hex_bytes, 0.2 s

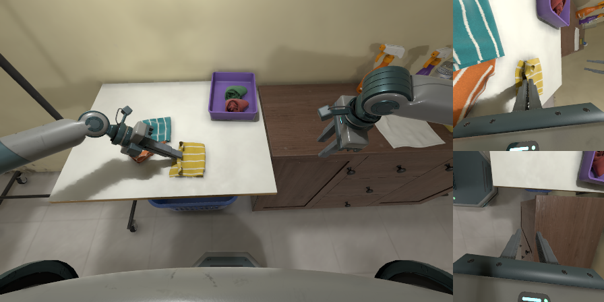R 296 500 351, 1 98 21, 9 -21 97, 40. L -170 586 374, 75 66 3, 66 -75 3, 3. Base. Head 0 56. Camera 1445, 0 83 56, 100 0 0

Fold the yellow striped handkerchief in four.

800800800800800800B0B7FA8038037F38007FFFFF800800800800800
